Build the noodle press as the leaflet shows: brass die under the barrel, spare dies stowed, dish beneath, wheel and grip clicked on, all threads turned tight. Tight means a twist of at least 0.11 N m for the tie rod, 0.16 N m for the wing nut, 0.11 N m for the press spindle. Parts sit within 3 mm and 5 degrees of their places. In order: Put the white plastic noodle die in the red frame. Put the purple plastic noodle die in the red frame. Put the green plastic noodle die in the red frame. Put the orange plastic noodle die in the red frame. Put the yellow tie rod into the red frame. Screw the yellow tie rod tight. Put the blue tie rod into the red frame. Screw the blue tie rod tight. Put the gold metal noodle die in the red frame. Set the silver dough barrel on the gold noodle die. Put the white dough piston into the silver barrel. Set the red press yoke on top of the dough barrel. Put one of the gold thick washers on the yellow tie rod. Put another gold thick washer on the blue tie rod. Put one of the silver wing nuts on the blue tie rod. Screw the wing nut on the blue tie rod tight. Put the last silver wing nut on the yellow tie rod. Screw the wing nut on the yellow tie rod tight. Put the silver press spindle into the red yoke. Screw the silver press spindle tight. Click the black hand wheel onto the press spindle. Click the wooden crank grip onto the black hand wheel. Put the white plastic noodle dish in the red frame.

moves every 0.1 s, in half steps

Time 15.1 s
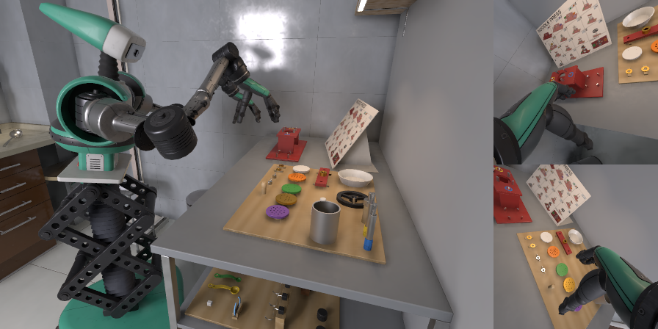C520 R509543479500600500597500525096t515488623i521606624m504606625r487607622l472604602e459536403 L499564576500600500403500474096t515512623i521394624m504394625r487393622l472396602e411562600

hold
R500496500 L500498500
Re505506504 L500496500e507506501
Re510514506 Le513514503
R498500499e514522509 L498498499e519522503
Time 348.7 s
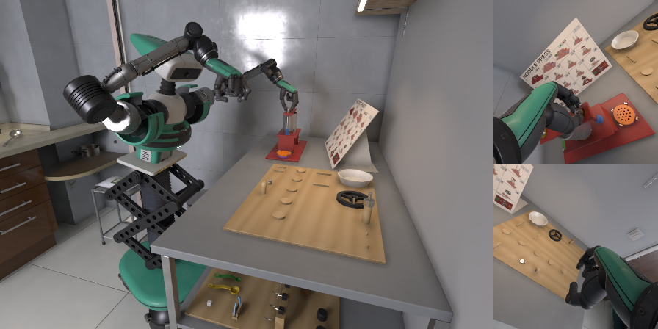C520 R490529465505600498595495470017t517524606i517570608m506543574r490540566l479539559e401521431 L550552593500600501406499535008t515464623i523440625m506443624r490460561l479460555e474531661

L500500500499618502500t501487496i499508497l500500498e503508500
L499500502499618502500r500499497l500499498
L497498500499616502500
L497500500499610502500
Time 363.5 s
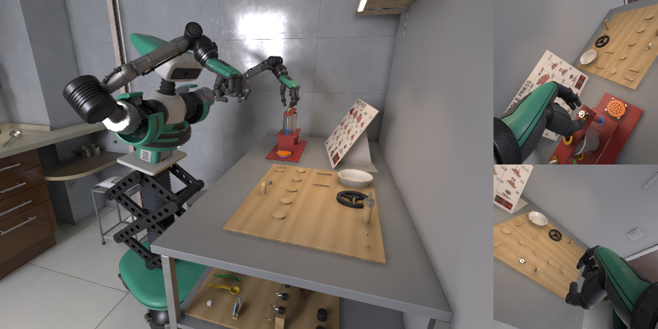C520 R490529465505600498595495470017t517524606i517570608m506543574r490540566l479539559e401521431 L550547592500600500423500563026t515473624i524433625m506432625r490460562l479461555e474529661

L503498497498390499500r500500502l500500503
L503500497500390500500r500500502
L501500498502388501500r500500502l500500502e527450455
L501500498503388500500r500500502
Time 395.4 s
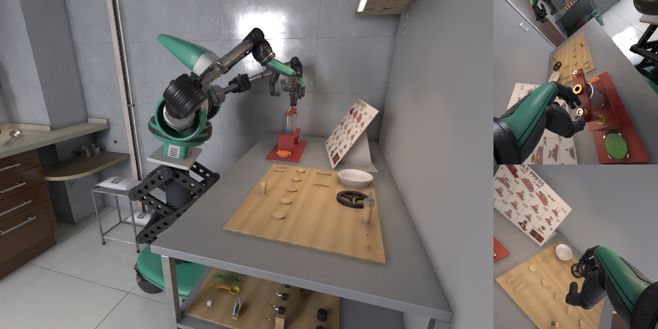C520 R534529506505600500600495496017t517524606i517570608m506543574r490540566l479539559e458521450 L561549623501600499508501600028t516474624i524432625m507432625r490460564l478461559e492528674

L497474497502470501500r500500502
L494476498502438501500
L496484499500412503500
L496492502500398500500e437496547
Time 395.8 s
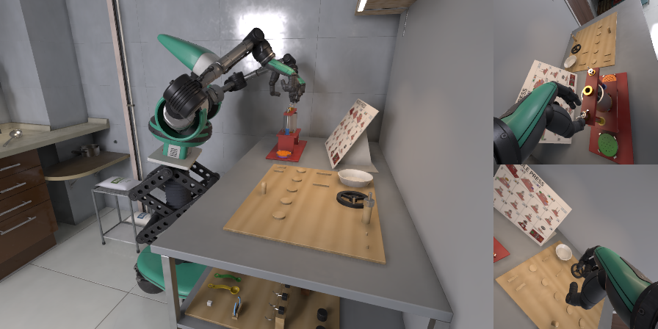C520 R534529506505600500600495496017t517524606i517570608m506543574r490540566l479539559e458521450 L561546623499600501462499592028t515474624i524432625m507432625r490460566l478461559e486525679

L499498502498390499500e439488538
L498498499498390499500
L500498497498390499500
L500500497500390497500
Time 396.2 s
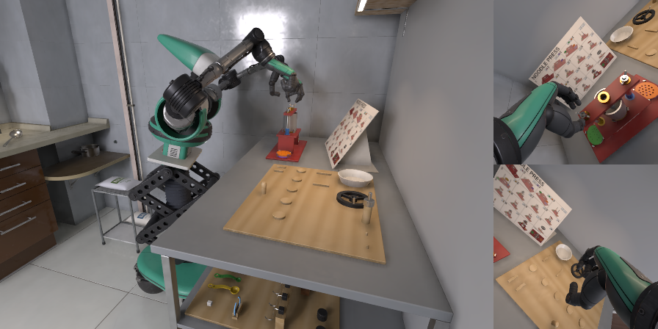C520 R534529506505600500600495496017t517524606i517570608m506543574r490540566l479539559e458521450 L560546623500600500408500539028t515474624i524432625m507432625r490460566l478461559e476523685

L500500500501390498500e502458478
L500498500500388500500
L500498500500388500500
L501500498501388498500e550460437
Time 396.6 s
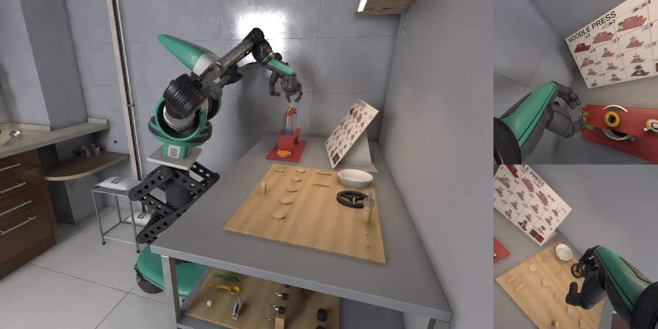C520 R534529506505600500600495496017t517524606i517570608m506543574r490540566l479539559e458521450 L560546623500600499408500462028t515474624i524432625m507432625r490460566l478461559e479514678

L501500498502390501500e553456424
L500500500502390501500e549454413
L499498502502388501500
L498500499502390501500e549476408
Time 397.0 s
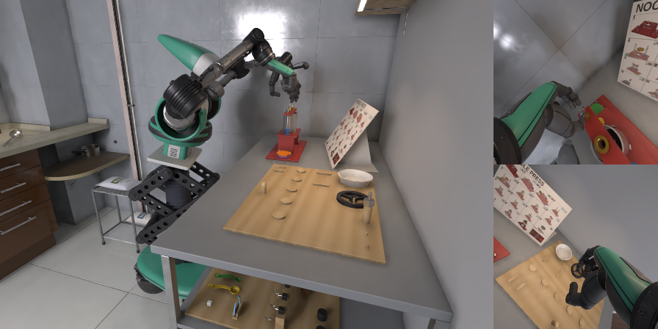C520 R534529505505600500600495496017t517524606i517570608m506543574r490540566l479539559e458521450 L561545623501600499462500408028t515474624i524432625m507432625r490460566l478461559e489506663

L498500499500402503500e538476412
L498500499500418503500e520470417
L498498499502450501500
hold
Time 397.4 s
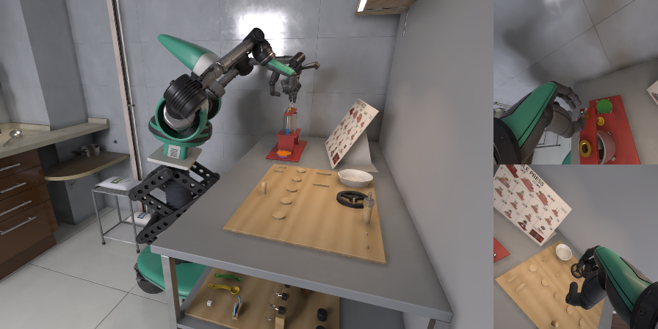C520 R534529505505600500600495496017t517524606i517570608m506543574r490540566l479539559e458521450 L561545623501600500509500400028t515474624i524432625m507432625r490460566l478461559e494501647

L499500502
hold
hold
hold
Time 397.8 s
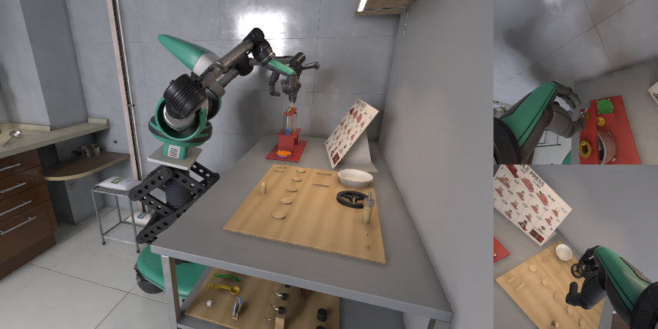C520 R534529506505600500600495496017t517524606i517570608m506543574r490540566l479539559e458521450 L561546623500600500509500400028t515474624i524432625m507432625r490460566l478461559e494501647

L500518500t500496500i500505500m500505500
L500534500499502502500t500490500i500510500m500510500e503506505
L502532501499510502500t500490500i500510500m500510500e498504512
L500516500500526500500t500497499i499501499m499501499e489498519
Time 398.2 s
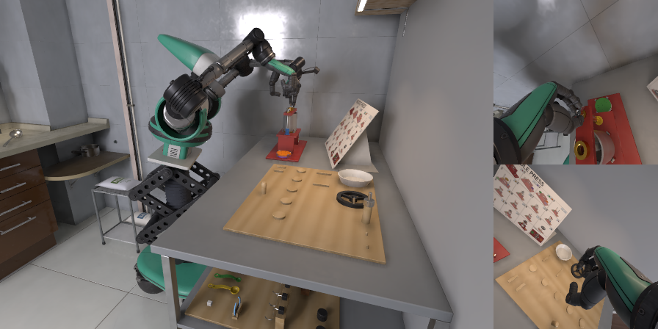C520 R535529506505600500600495496017t517524606i517570608m506543574r490540566l479539559e458521450 L561551623499600500504500400011t515466624i524441625m507441625r490460566l478461559e494502648

L500504500498556499500t500492497i499503498m499503498r500500498l501500498e474494541
L500502500498582499500t501486495i498506497m499505497r500500497
L500500500500602500500i499508498m500506498r500500497l501500497
L498500499500612500500r500500497e460542600
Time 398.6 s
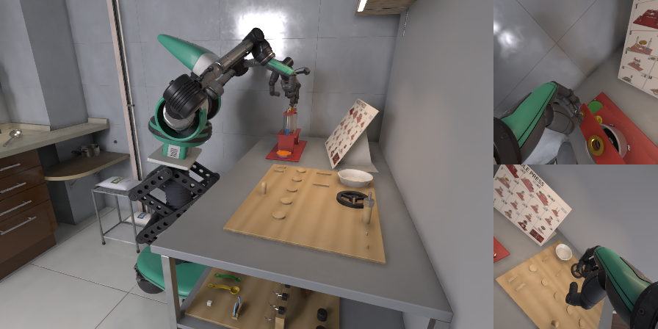C520 R534529505505600500600495496017t517524606i517570608m506543574r490540566l479539559e458521450 L561551623499600500446499416009t515465623i523440625m506441624r490460563l479461557e487503660

L500500500500616500500r500500497l501500498e464568605
L500500500498618499500t501487496r500500497l500500498
L500500500498618499500i499507498m500505498r500500497l500500498
L500500500500616500500r500499497l500500498
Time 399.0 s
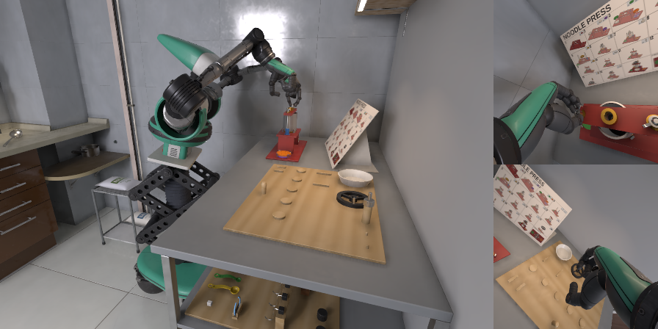C520 R534529506505600500600495496017t517524606i517570608m506543574r490540566l479539559e458521450 L560551623499600500401499484009t515465623i524441625m506442624r490460559l479461554e479516679

L500500500500616500500e468550544
L500500500500618500500r500499498l500499498
L500502500498618499500
L501502498498618499500
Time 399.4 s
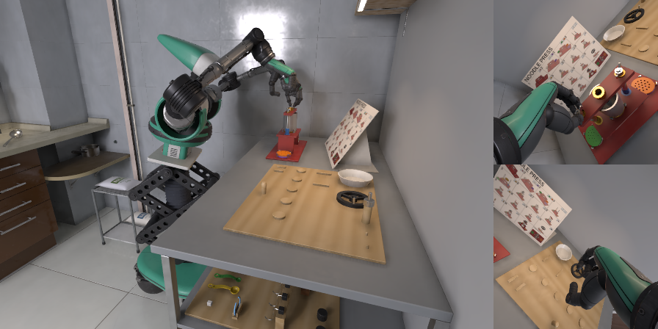C520 R534528506505600500600495496017t517524606i517570608m506543574r490540566l479539559e458521450 L560551623500600500422500562009t515465624i524441625m506442624r490459557l478460552e476526686

L501502498500618500500r500499499l500499499e542510478
L501502498499616502500
L500500497499610502500
L500500497499598502500t500489496i499505498m500502499r500499500e565498445
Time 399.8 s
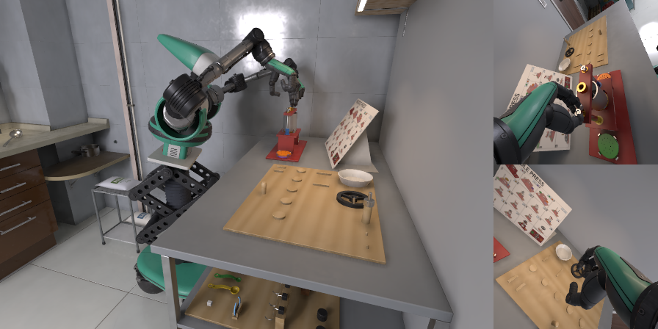C520 R534529506505600500600495496017t517524606i517570608m506543574r490540566l479539559e458521450 L560551624501600500489500599008t516465624i524441625m506443624r490458556l478459551e486528680

L500498497499562502500t500497499i500502500m500501500r499500500
L498492496500522503500t500501500i500499500m500499500r500501500
L497482497502476501500t499501500i500499500m500498500
L497474497502440501500t499501500i500498500m500497500
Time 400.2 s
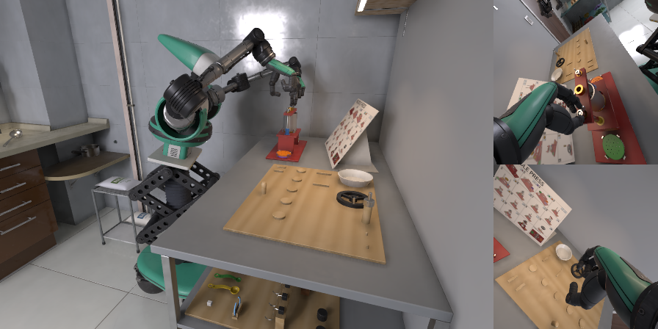C520 R535529505505600500600495496017t517524606i517570608m506543574r490540566l479539559e458521450 L561549623500600500494500600012t516467624i524440625m506441624r490459556l478459551e490527676

L498476499502412501500t499502500i500497500m500497500e444488542
L498482499499396502500t499507500i500493500m500493501r500500503l500501501e440486541
L498488499500390500500m500493501r500501504l501502505e442488535
L498496499500390500500r500501507l501502506e455486522
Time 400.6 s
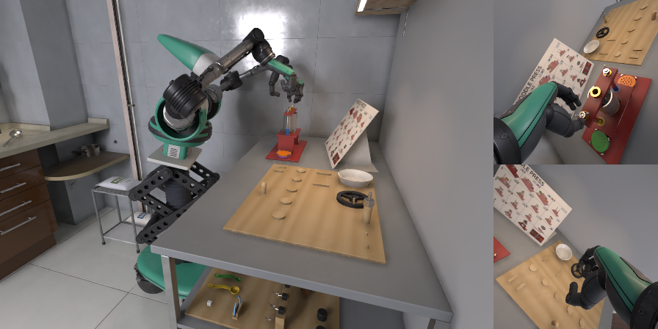C520 R534529506505600500600495496017t517524606i517570608m506543574r490540566l479539559e458521450 L560546623499600500429499571025t515473624i524433625m506434625r491460560l479461554e479524683

L501498498500390500500m500497501l500501503
L501500498500390500500t500501501i500499501r500500502l500500502
L501500498500390500500r500500502l500500502e504456477
L500498500501388498500e522458464
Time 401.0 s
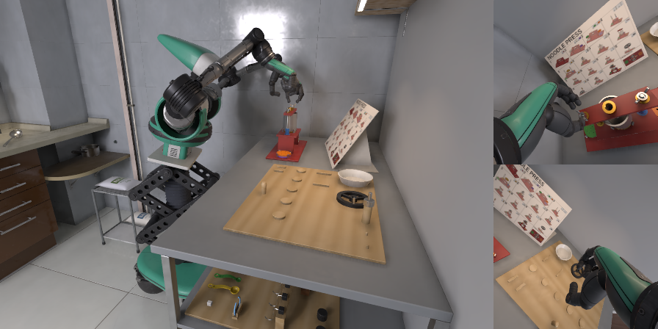C520 R534528506505600500600495496017t517524606i517570608m506543574r490540566l479539559e458521450 L561546623499600499400499501028t515474625i524432626m506432625r491460564l479461558e476519683

L502498501503388500500l500500502
L502502501502388501500r499499501
L502500501502388501500
L500500500503388503500e548450412
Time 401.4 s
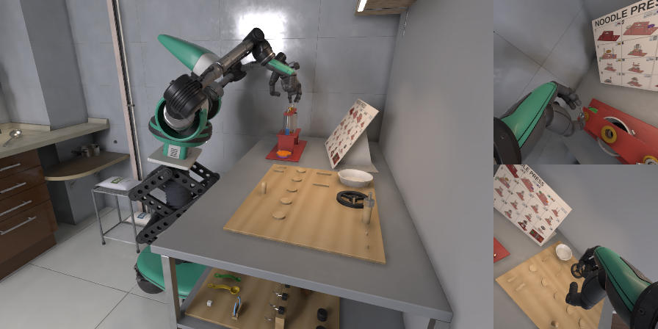C520 R534529506505600500600495496017t517524606i517570608m506543574r490540566l479539559e458521450 L561546623501600498429499429028t515474625i524432626m506432625r490460566l478461559e484510671

L498500499503388503500e546454405
L497498500503390503500
L499500502500402503500e541482414
L499502502500420503500e522476421
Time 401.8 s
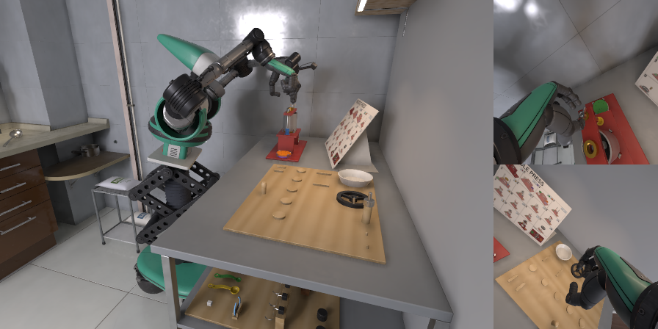C520 R534529505505600500600495496017t517524606i517570608m506543574r490540566l479539559e458521449 L561546623500600499495499400028t515474625i524432626m506432625r490460566l478461559e493504654

L499498502502452501500
L497496500502480501500
hold
hold
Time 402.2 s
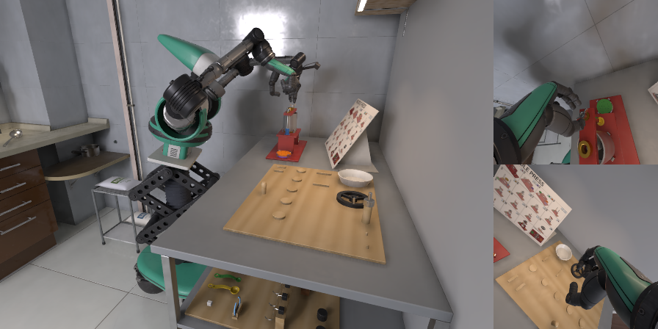C520 R534528506505600500600495496017t517524606i517570608m506543574r490540566l479539559e458521450 L561546623500600499510499400028t515474625i524432626m506432625r490460566l478461559e494502647

L498518499502502501500t500496500i500505500m500503500
L498534499502504501500t500494500i500507500m500509500e502504504
L498530499502512501500t500494500i500507500m500511500
L498514499500526500500t500494500i500507500m500506500
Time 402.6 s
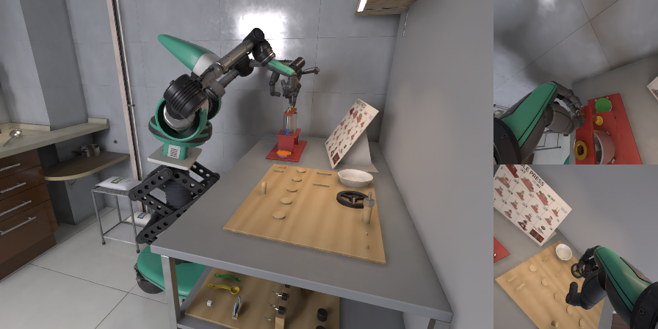C520 R535529505505600500600495496017t517524606i517570608m506543574r490540566l479539559e458521450 L561551623499600501504501400014t515468625i524439626m506441626r490460566l478461559e494502648

L498504499498556499500t500494499i500505499m500503499
L500500500498584499500t500497499i500503499e462498564
L500500500500604500500t501493497i499505498m500505498r500500499l501500499
L500500497500612500500t501488495i498507497m500506497r500500497l501500497e460542597
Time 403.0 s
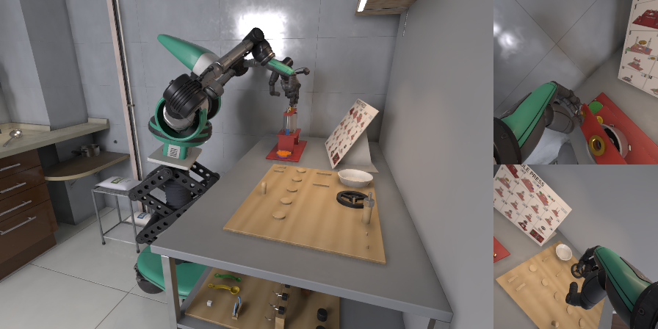C520 R534528506505600500600495496017t517524606i517570608m506543574r490540566l479539559e458521450 L561551623499600500445500416009t515466624i524441626m506442625r490460565l479461559e487502660

L500500497500616500500t501485495i498509497m499507497e465570604
L500500500500616500500m499508497r500500497l501500497
L500498500500616500500r500500497
L498500499500616500500t502486496i499507498m500505498l501499498e459558562
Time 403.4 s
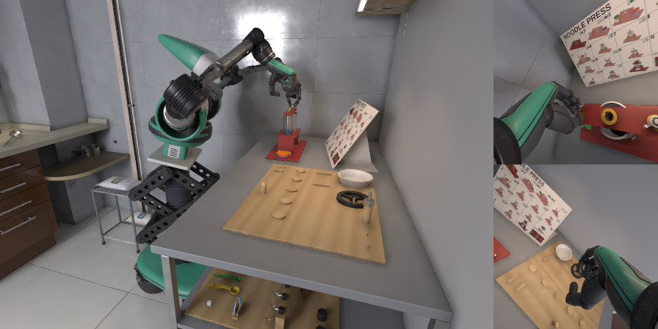C520 R534528506505600500600495496017t517524606i517570608m506543574r490540566l479539559e458521450 L561551623499600501401499484008t515466624i523442625m506444625r490460561l479461555e480516679

L498500499499618502500t501488496i499506498m500504498r500499497l500500498
L498500499499618502500t502486495i499507497m500505497l500500498
L500500500500618500500t502485495i499508497m500506497r500499497l500500498
L500500500498618499500l500499498e519518495
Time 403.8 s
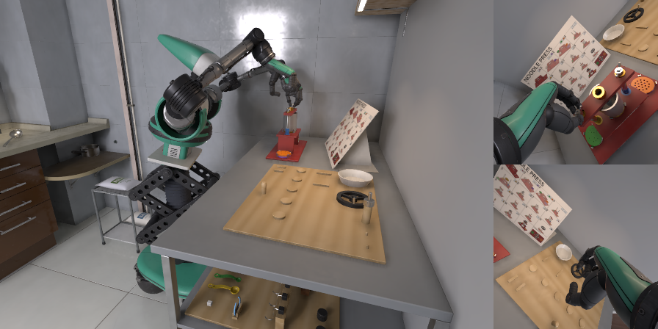C520 R534529506505600500600495496017t517524606i517570608m506543574r490540566l479539559e458521450 L560551623499600501422499563008t515466624i523442625m506444625r490459558l479460553e477526685

L500500500498618499500r500499498
L500500500500616500500l500499499
L498500499499610502500
L500500497499598502500t500488496i499506498m500504498r500499499e566496443
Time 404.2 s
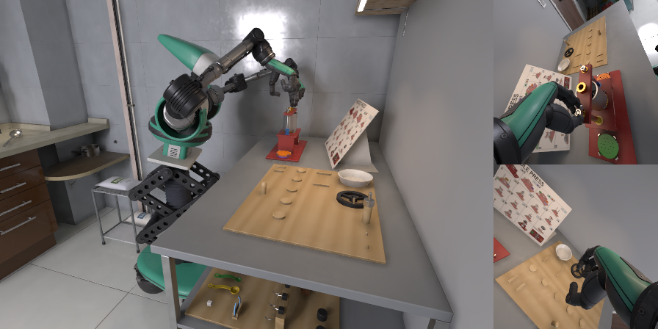C520 R534529506505600500600495496017t517524606i517570608m506543574r490540566l479539559e458521450 L560551623500600500490500599008t516465624i524442625m506444624r490458557l478459551e486528679

L500496497500562500500t500496499i500502500m500501500r500499500
L497492497502520501500t500501500i500499500m500499500r500501500
L497482497502474501500t499501500i500499500m500498500
L498474499502440501500t499501500i500498500m500497500
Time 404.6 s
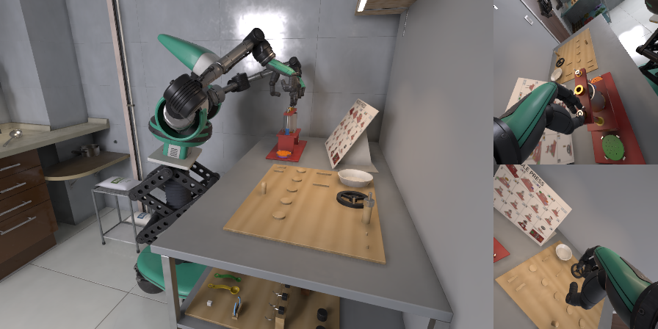C520 R535529506505600500600495496017t517524606i517570608m506543574r490540566l479539559e458521450 L561549623500600499494501600011t516468624i524441625m506443624r490459557l478459551e490526675

L497474500503412500500t500501499i500497500m500497500e444486542
L499482502503396500500t500506500i500493500m500491501r500501502l500501503
L499490502500390500500t499506500i500493500m500491501r500501506
L500496500498390499500l501502504
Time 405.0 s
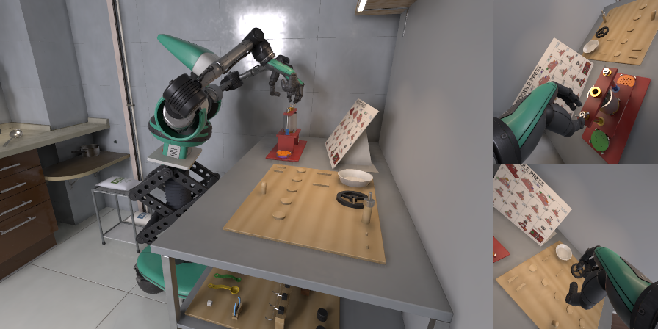C520 R534529506505600500600495496017t517524606i517570608m506543574r490540566l479539559e458521449 L560546623499600500429499571025t515473624i524433626m506434625r490460561l478460554e480524683

L498498499500390497500t500502500i500497500l501501505e469476508
L500498497501390498500i500499500m500499500r500500502
L500498500501390498500t500501500r500500502
L500500500503390500500r500500502l500500502
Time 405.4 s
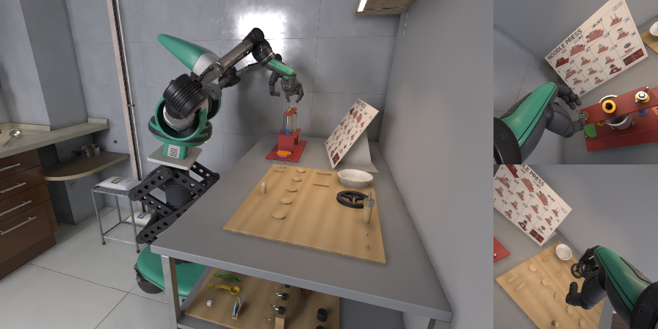C520 R534529506505600500600495496017t517524606i517570608m506543574r490540566l479539559e458521450 L560546623499600499400499501027t515474624i524432626m506432625r490460564l479461558e476519683

L502500501503388500500r500500502
L503500500503388500500
L502500501503388500500
L500500500502388501500e546452414
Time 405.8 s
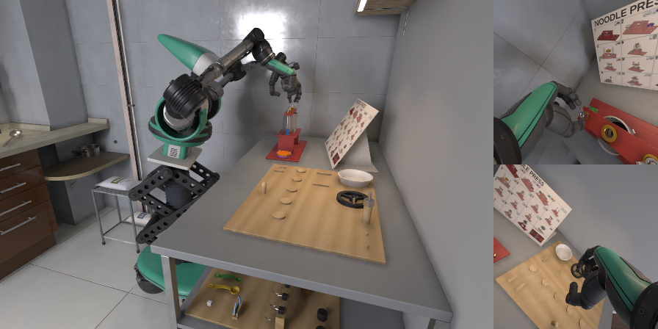C520 R534529506505600500600495496017t517524606i517570608m506543574r490540566l479539559e458521450 L561546623500600499429499429028t515474624i524432626m506432625r490460565l479461560e484510671

L500500500502388501500
L499498502503392503500e546476411
L497500500503402503500r500500501e539482416
L498500499502418501500e521474419
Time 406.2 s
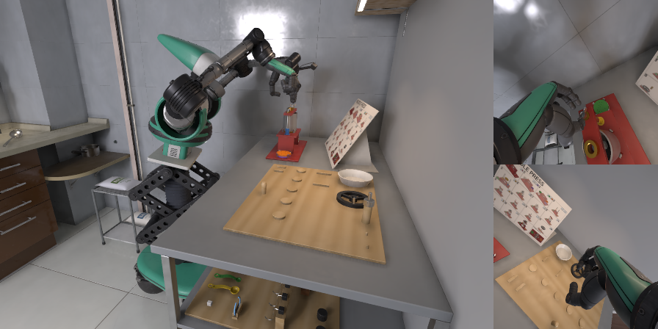C520 R535529506505600500600495496017t517524606i517570608m506543574r490540566l479539559e458521450 L561546623500600500494500400028t515474624i524432626m506432625r490460566l479461560e493504654

L498498499502450501500
hold
hold
hold
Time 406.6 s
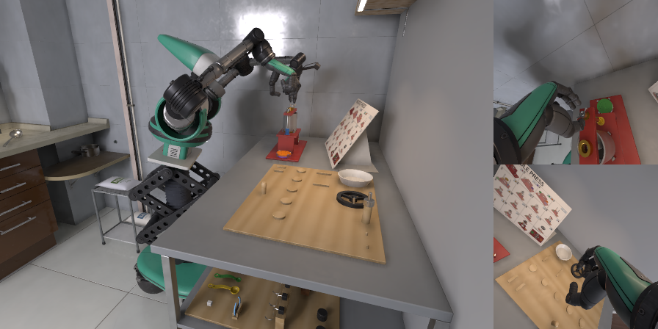C520 R534529506505600500600495496017t517524606i517570608m506543574r490540566l479539559e458521450 L561546623499600500509500400028t515474624i524432626m506432625r490460566l479461560e494502647

hold
hold
L500518500t500495500i500506500m500506500e500500503
L499534502500502497500t500490500i500511500m500511500e501502508
L499530502500512497500t500499500i500502500m500501500
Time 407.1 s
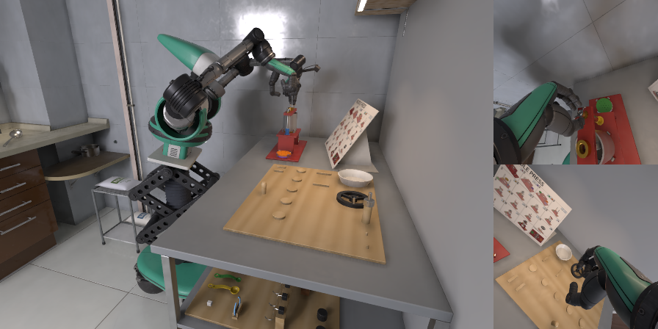C520 R534528505505600500600495496017t517524606i517570608m506543574r490540566l479539559e458521450 L561549623500600500508500400017t515470624i524438626m506438626r490460566l479461560e494502648

L499516502500526500500t500493498i499504498m500503498r500500498l500500499
L500504500500554500500t500498500i500504500m500504500r499500500l501500500
L500500500500582500500i500504500m500504500e463498560
L498500499500602500500t500503501i500499500m500501501r500500501e456516583
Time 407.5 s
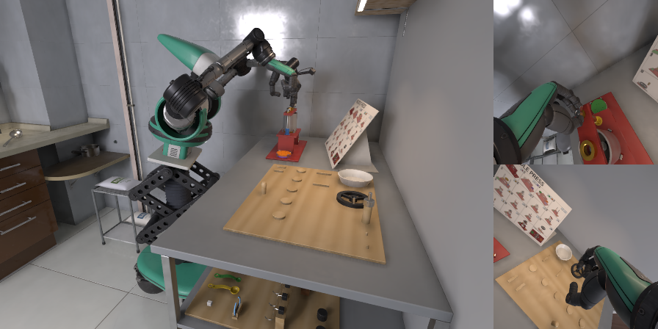C520 R534529505505600500600495496017t517524606i517570608m506543574r490540566l479539559e458521450 L561552623500600500473500404012t515467624i524440626m506441625r490460566l479461560e490502656

L500500497500612500500t500495499i499502499m500501499r500500499l500500499e459542599
L501500498500616500500t501489496i499506497m500504497r500500497l500500497e462566604
L500500500500618500500t501485495i499509497m500506497
L498500499500618500500t502486495m500506497r500500497l501500497
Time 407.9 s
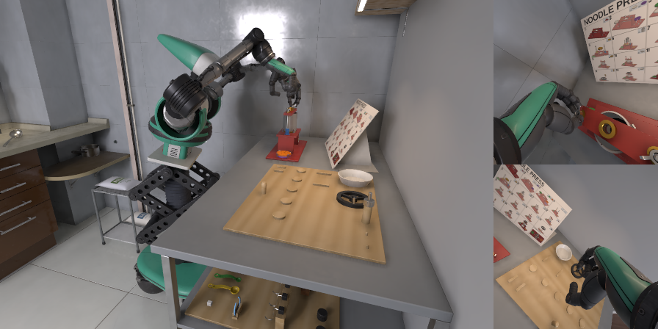C520 R534528506505600500600495496017t517524606i517570608m506543574r490540566l479539559e458521450 L561552623499600500411499454010t515466624i524440625m506442624r490460564l479461557e482513676

L498498499500618500500t502487496r500500497
L500498500500616500500t502489497m500504499l501499497e468550544
L500500500500616500500t502487496m500505498r500500497
L500500500500618500500t502485495i499508498m499506498l500500498
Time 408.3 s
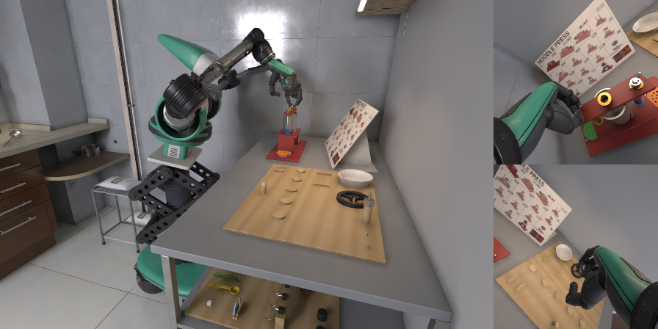C520 R534529506505600500600495496017t517524606i517570608m506543574r490540566l479539559e458521450 L560552623499600501406499535009t515466624i524441625m506443624r490460560l479460554e476524685

L500500500500618500500r500499497l500500498
L500500500498618499500e538508480
L500500500500618500500t501484495l500499499
L501500498500610500500
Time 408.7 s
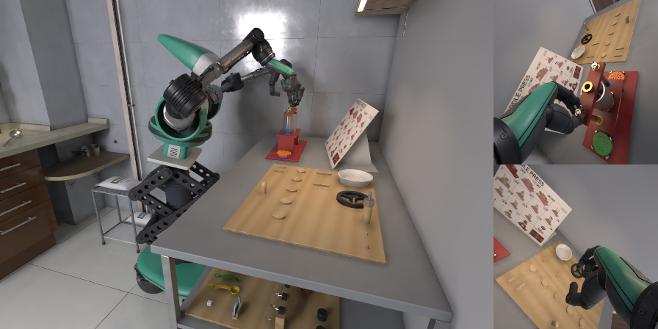C520 R534529506505600500600495496017t517524606i517570608m506543574r490540566l479539559e458521450 L561552624500600500463500593007t516465624i524441625m505444624r490460558l479460552e483527682

L500500497500598500500t501489497i499506498m500503499r500499499
L498496496500562500500t500496499i499502500m500501500
L497492497502520501500t500501500i500499500m500499500r500501500l500501500
L497482497502474501500t499501500i500499500m500498500r500501501e483490511
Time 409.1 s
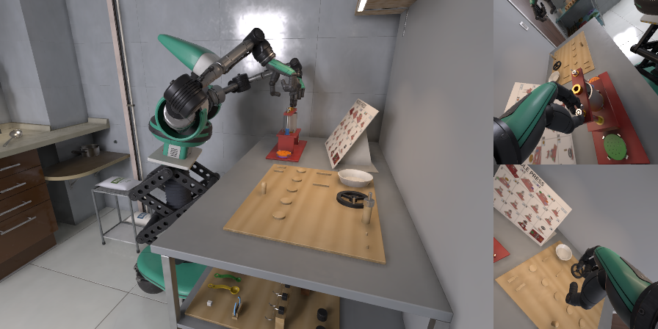C520 R535529506505600500600495496017t517524606i517570608m506543574r490540566l479539559e458521450 L561551623501600499507501600009t517467624i524441626m505445624r490459557l478460552e491527675

L498474499502438501500t499501499i500498500m500497500e460482529
L497476500502412501500t500501499i500497500m500497500
L497482500500398500500t500507500i500492500m500491501r500500502l500500503
L499490502500392500500t499506501m500491501r500499504l501500503
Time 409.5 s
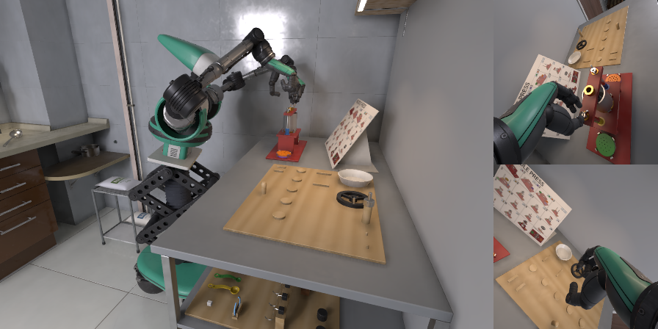C520 R534529506505600500600495496017t517524606i517570608m506543574r490540566l479539559e458521450 L561547623500600500453500588017t516469624i524437625m505439624r490460558l478461553e482525682

L500494500500390500500t499505501m501493501r500500504e455484522
L500498500500390500500r500501503l500500503
L500498497500390497500r500501503l500500503
L500500500501388498500m500499500l500500503
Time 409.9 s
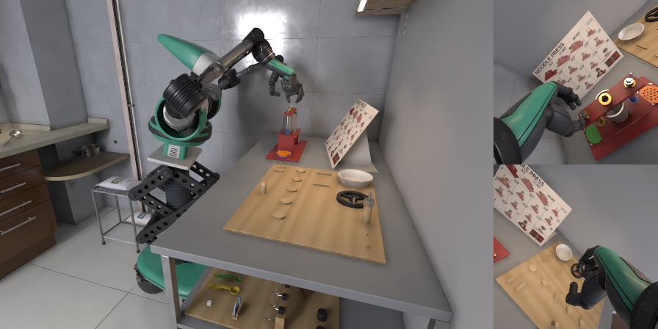C520 R534529506505600500600495496017t517524606i517570608m506543574r490540566l479539559e458521449 L560546623499600499405500530027t515474625i524432626m506433625r490461563l478461557e476521684

L502500501501388498500r500500502
L502500501503388500500l500500502
L501500498502388501500r500499501
L500500500502388501500r500499501e550450422
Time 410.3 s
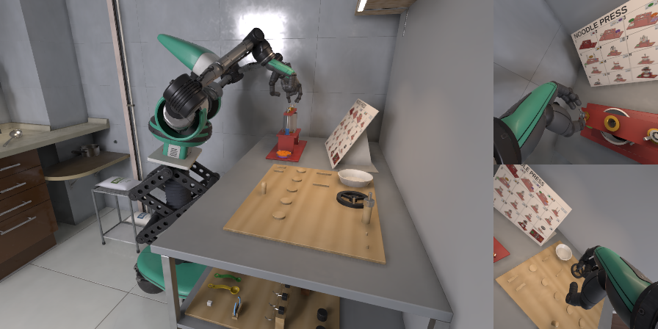C520 R534529506505600500600495496017t517524606i517570608m506543574r490540566l479539559e458521450 L561546623500600499412499453028t515475625i524432626m506432625r491460565l478461560e482512675

L500500500502390501500e545450412
L499498502502390501500
L499498502503390503500e549476408
L500500500503400503500e541480414
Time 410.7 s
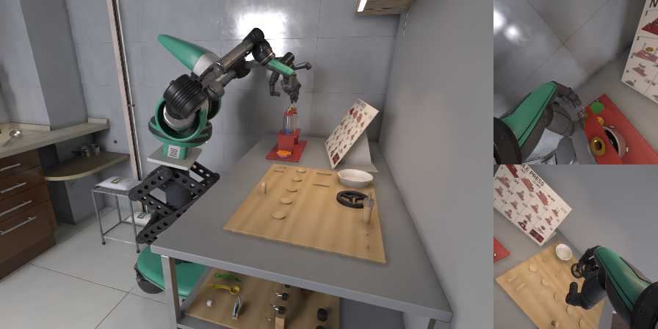C520 R534529505505600500600495496017t517524606i517570608m506543574r490540566l479539559e458521450 L561546623501600499471499404028t515475625i524432626m506432625r491460566l478461560e491505658

L498500499503418503500e523474420
L497500500502452501500
hold
L499498502500498500500
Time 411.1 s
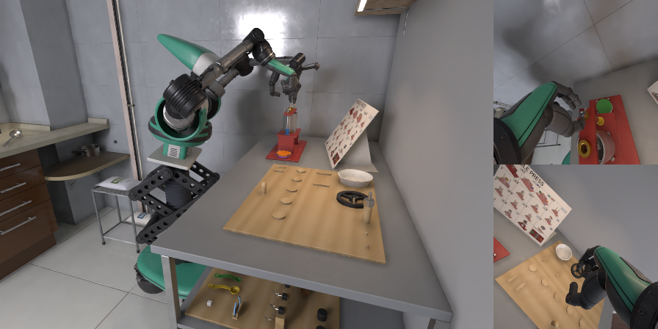C520 R534529505505600500600495496017t517524606i517570608m506543574r490540566l479539559e458521449 L561546623500600500509500400028t515475625i524432626m506432625r491460566l478461560e494502648

hold
L500502500t500496500i500504500m500503500
L500516500t500491500i500509500m500509500
L500532500t500497500i500502500m500501500e503506503
